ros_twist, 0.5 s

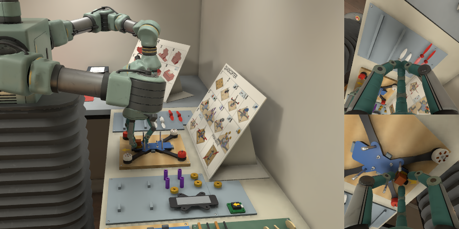R 387 2 42, -1 1 -100, -100 -8 1, 33, tips 0 -25 146, 21 12 146, -22 12 147. L 449 304 129, 0 0 -100, 50 87 0, 0, tips 0 7 147, 6 -5 147, -7 -5 147. Base. Camera 364 -1097 572, 12 92 -37, 99 -12 2

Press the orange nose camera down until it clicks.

right_twist: {linear: {x: 0.002, y: 0.002, z: 0.025}, angular: {x: 0.00, y: 0.00, z: 0.00}}
right_gripper: {position: 0.028}
right_thumb: {thumb_x: 0.000, thumb_y: 0.008, thumb_z: 0.000}
right_index: {index_x: -0.009, index_y: -0.004, index_z: 0.000}
right_middle: {middle_x: 0.011, middle_y: -0.005, middle_z: 0.000}
left_twist: {linear: {x: 0.014, y: -0.085, z: -0.011}, angular: {x: 0.00, y: 0.11, z: 0.00}}
left_gripper: {position: 0.000}
left_thumb: {thumb_x: 0.000, thumb_y: 0.000, thumb_z: 0.000}
left_index: {index_x: 0.000, index_y: 0.000, index_z: 0.000}
left_middle: {middle_x: 0.000, middle_y: 0.000, middle_z: 0.000}
cmd_vel: {linear: {x: 0.000, y: 0.000}, angular: {z: 0.000}}
